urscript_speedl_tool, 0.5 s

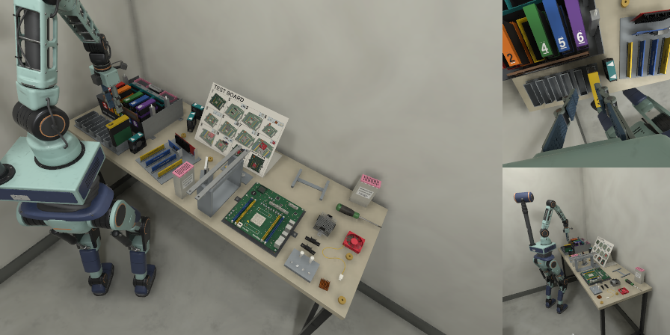R -521 797 1049, 0 100 1, 84 0 -55, 41. Base. Camera 1009, 8 73 68, 99 -11 0

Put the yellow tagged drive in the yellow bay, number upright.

speedl(in_tool([-0.043, 0.045, 0.022, 0.02, 0.00, 0.00]), a=5)
rq_move(180)
set_base([0.000, 0.000, 0.000])
